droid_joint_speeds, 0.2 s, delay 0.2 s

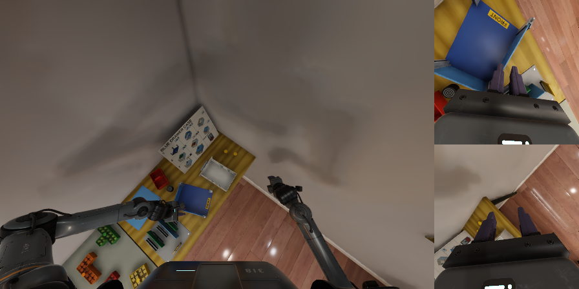R joints -31 26 -7 113 -10 -58 -72, 316 -311 999, 36 -9 -93, -91 -26 -33, 48. L joints 26 56 -98 103 -22 -20 -152, 160 199 926, -7 -37 -93, -99 -11 12, 16. Torso joints 739. Base. Head 0 69. Camera 216 0 1846, 36 0 -93, 0 -100 0

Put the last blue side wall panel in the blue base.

[0.00, 0.00, 0.00, 0.00, 0.00, 0.00, 0.00, 0.49, -0.40, 0.12, 0.31, 0.26, 0.21, -0.54, 1.77, 0.85, 0.000, 0.000, 0.000, 0.00, 0.00, 0.00]
